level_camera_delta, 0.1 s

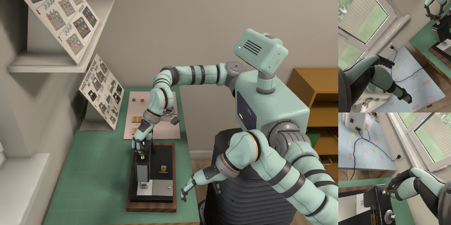R -74 696 715, 1 100 1, -75 1 -66, 6, tips 13 30 104, 21 49 105, 5 48 104. L 108 623 473, 0 100 0, 98 0 18, 81, tips 13 10 103, 18 -89 104, 3 -90 105. Base. Camera 966, 2 59 81, 100 -3 0

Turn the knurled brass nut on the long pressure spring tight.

R499504500500556500499t500500500i500499500m500499502 L499500500 B500500500
